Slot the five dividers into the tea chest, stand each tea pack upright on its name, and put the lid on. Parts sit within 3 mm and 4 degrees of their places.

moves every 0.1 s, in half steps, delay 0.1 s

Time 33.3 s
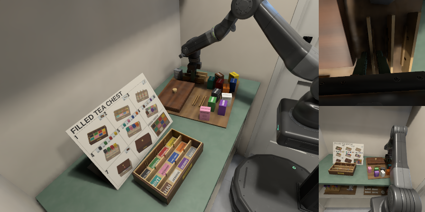C540 R544658505500600500545500589021e587540447

R503498499500500500479
hold
hold
hold
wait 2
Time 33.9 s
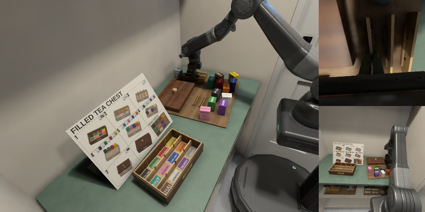C540 R544658505500600500545500589004e587540447

R501488498
R501472498
R501446498
R501418498
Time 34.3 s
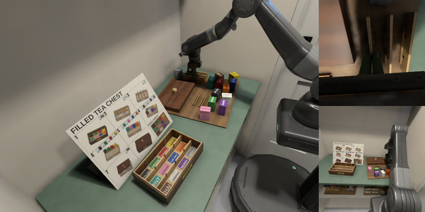C540 R544652505500600500545500589004e589537446

R497406486
R494414466
R486434435501502498500
R476454404
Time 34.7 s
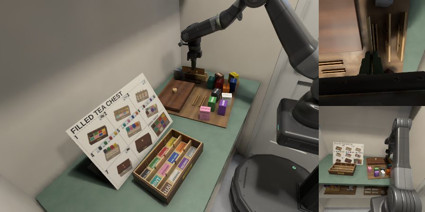C540 R542635498500600500546500589004e593527437

R469472382500504500500
R468482375501504503500
R468488375
R468490375499504502500
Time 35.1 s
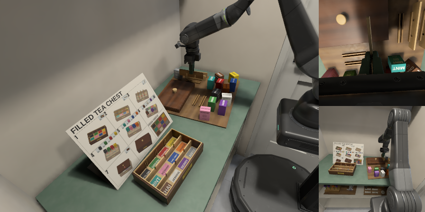C540 R535630472499600501548499588004e594519422

R467492377
R465494376499504502500
R464498378499504502500
R464498378499504502500
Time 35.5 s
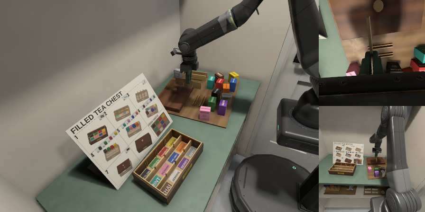C540 R527629446498600502551499586004e593515408

R462500377
R462502377500504500500
R462504379500504500500
R461502381499504502500
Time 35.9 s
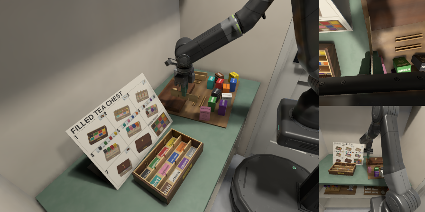C540 R519630420498600502553499585004e590515395

R459502380
R459504380499504502500
R459508380499504502500
R457508381499504502500
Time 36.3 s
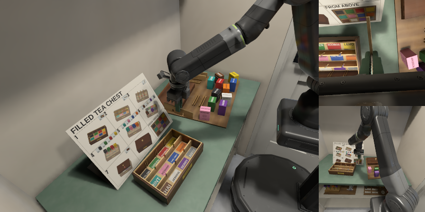C540 R510631394498600503556499583004e586519383

R457508381
R456510383499502502500
R456512383501504503500
R456514383501504503500
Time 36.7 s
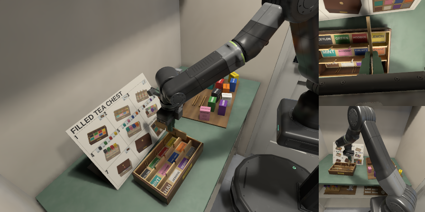C540 R500634368497600504558499582004e580526370

R455516385499504502500
R456520390
R462524407499502502500
R474524437
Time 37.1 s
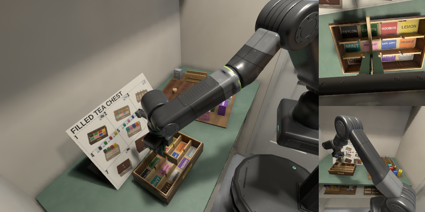C540 R490638345497600504560499580004e574538358

R488516468499502504500
R498506489
hold
hold
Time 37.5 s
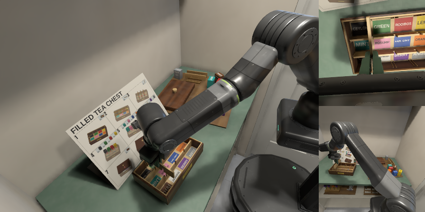C540 R488641341495600504560500580004e572540355

hold
hold
R502498505
hold
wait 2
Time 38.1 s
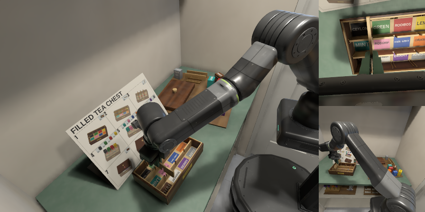C540 R488641341495600504560500580004e572540355

R504508501
R504518501
R507516498
R510506497
R507504498497498497500
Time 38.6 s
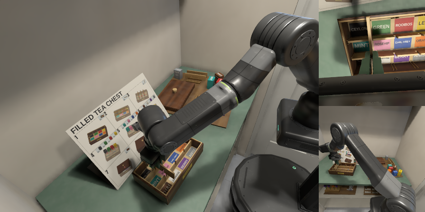C540 R489644341495600504560500580004e572541355

R502512501493498491500
R499522504495500492500
R499530504498500495500
R499540504
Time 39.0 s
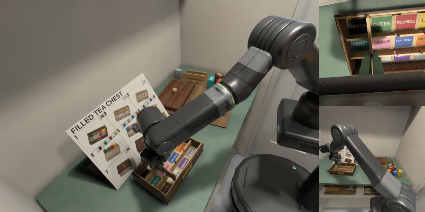C540 R489647340500600501560500580004e569545355

R498546506498500499500
R498556506
R498566506
R500558504
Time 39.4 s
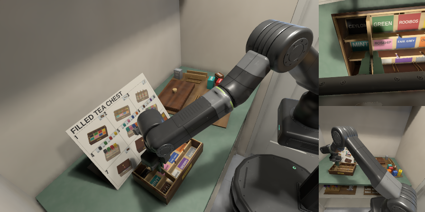C540 R489651341499600500560501580005e568547355

hold
hold
hold
R503508503
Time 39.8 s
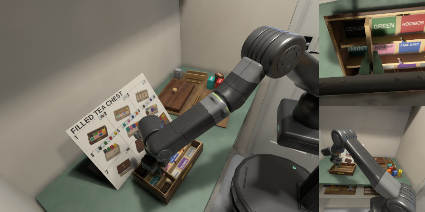C540 R488655341500600500560501580004e567549355

R504498501
R504490501496500494500
R504482500493500491500
R504478500490500488500
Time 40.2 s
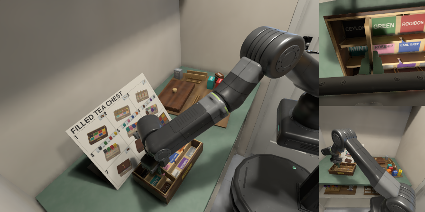C540 R489654341503600498560500580004e567549356

R506478500490500488500
R509484505493502491500
R513488511496502494500
R514492514
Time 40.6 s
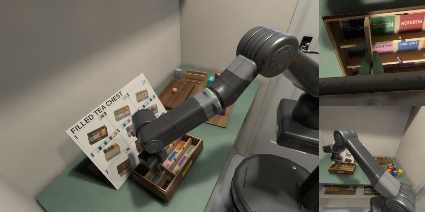C540 R490651342509599493560500580005e566549358

R512496515
R509496510
hold
hold
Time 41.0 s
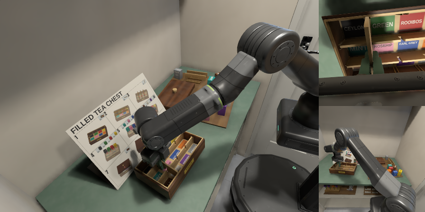C540 R491651344510599492560500580004e566547359

hold
R504502500501500503500
R505506498502500505500
R505508498504500506500
R503510497506500507500
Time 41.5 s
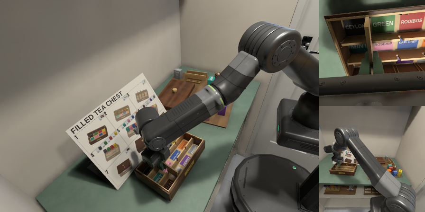C540 R491652343507600494560501580004e567547358

R503510497506500507500
R505506498504500506500
R503502499
R504504500501500503500
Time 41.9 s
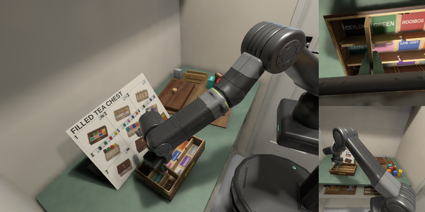C540 R492654343503600497560500580004e568546357

hold
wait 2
R504500500500500500512
hold
hold
